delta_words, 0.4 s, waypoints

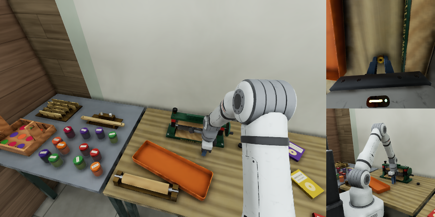R 226 711 490, 0 100 -1, 24 1 97, 19. Camera 728, 0 63 77, 100 0 0

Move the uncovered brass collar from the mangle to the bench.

R right 0 open 26
